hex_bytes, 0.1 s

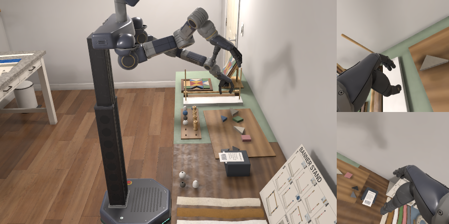R 232 471 1368, 3 100 0, 99 -3 -12, 96, tips 15 -12 123, 21 106 124, 4 106 125, -13 107 122, -28 104 102. L 353 894 2011, -1 100 1, -98 -1 -22, 51, tips 15 -14 124, 23 -79 126, 6 -80 125, -10 -40 66, -21 -39 60. Base. Camera 1009, -2 46 89, 100 4 0

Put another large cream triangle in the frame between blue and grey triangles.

80080080080080080000080080080080080080080080080080080080080080080096A7AE7ED7EE81D88A77F800800800800800800800800800800800800800800800800800800
